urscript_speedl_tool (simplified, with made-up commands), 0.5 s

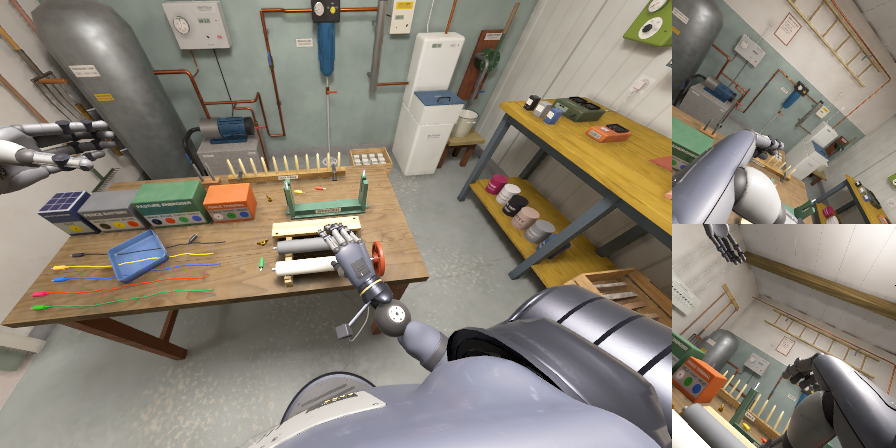R -18 487 323, -48 50 72, -27 -86 43, 85, tips 15 -3 124, 21 96 126, 4 97 125, -12 97 122, -28 98 106. L -368 183 307, 89 20 41, 43 -3 -90, 96, tips 15 12 123, 21 -106 124, 4 -106 125, -13 -107 122, -28 -104 102. Base. Camera 666, 0 77 64, 100 0 0

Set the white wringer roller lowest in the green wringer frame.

right: speedl(in_tool([0.001, -0.059, 0.036, 0.41, -0.40, 0.33]), a=5)
right: rq_move(109)
right: set_thumb([0.000, 0.022, 0.000])
right: set_index([0.000, -0.015, 0.000])
right: set_middle([0.000, -0.013, 0.000])
right: set_ring([0.000, -0.019, 0.000])
right: set_little([0.000, -0.019, 0.005])
left: speedl(in_tool([0.000, 0.000, 0.000, 0.00, 0.00, 0.00]), a=5)
left: rq_move(0)
left: set_thumb([0.000, 0.000, 0.000])
left: set_index([0.000, 0.000, 0.000])
left: set_middle([0.000, 0.000, 0.000])
left: set_ring([0.000, 0.000, 0.000])
left: set_little([0.000, 0.000, 0.000])
set_base([0.000, 0.000, 0.000])
